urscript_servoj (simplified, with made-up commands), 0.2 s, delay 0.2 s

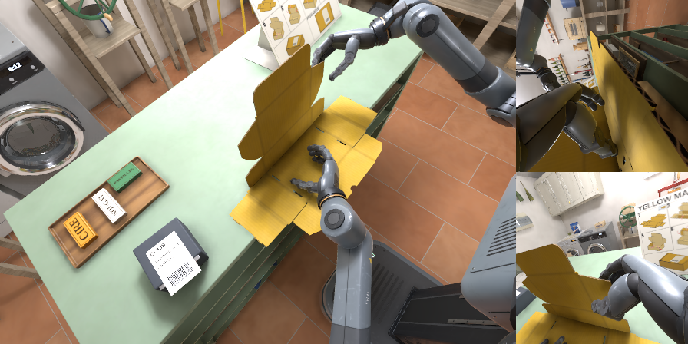R joints 11 39 1 121 70 -65 48, 568 -171 174, 0 83 -56, 100 -1 -1, 32, tips 16 25 123, 26 74 125, 6 73 125, -15 74 120. L joints 6 46 -55 124 -23 -26 -10, 479 20 18, 87 -3 -49, -3 99 -11, 76, tips 15 -1 124, 28 -93 125, 6 -94 124, -17 -95 121. Torso joints 647. Base. Camera 311 338 646, 37 -32 -87, -75 -65 -8
right: servoj([0.1922, 0.6726, 0.0158, 2.1122, 1.2136, -1.1306, 0.8415])
right: rq_move(170)
right: set_thumb([0.016, 0.025, 0.123])
right: set_index([0.026, 0.074, 0.125])
right: set_middle([0.006, 0.073, 0.125])
right: set_ring([-0.015, 0.074, 0.120])
left: servoj([0.1002, 0.7953, -0.9660, 2.1569, -0.4003, -0.4585, -0.1699])
left: rq_move(52)
left: set_thumb([0.015, -0.001, 0.124])
left: set_index([0.028, -0.093, 0.125])
left: set_middle([0.006, -0.094, 0.124])
left: set_ring([-0.017, -0.095, 0.121])
set_torso([0.647])
set_base([0.000, 0.000, 0.0000])

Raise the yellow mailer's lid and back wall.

right: servoj([0.2517, 0.5817, 0.0634, 1.8109, 1.5277, -1.1316, 0.5235])
right: rq_move(118)
right: set_thumb([0.016, 0.014, 0.123])
right: set_index([0.027, 0.080, 0.125])
right: set_middle([0.006, 0.083, 0.125])
right: set_ring([-0.016, 0.082, 0.121])
left: servoj([0.1171, 0.8037, -0.9844, 2.1478, -0.3782, -0.4753, -0.1755])
left: rq_move(47)
left: set_thumb([0.017, 0.000, 0.124])
left: set_index([0.028, -0.094, 0.125])
left: set_middle([0.006, -0.095, 0.124])
set_base([0.000, 0.000, 0.0001])
